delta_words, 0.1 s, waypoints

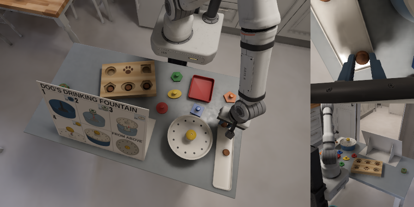R 280 736 183, -1 100 1, -89 -1 45, 27. Base. Camera 761, -4 93 36, 100 5 0

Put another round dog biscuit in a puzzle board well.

R left 13 up 39 away 7 tipaway 0 close 1
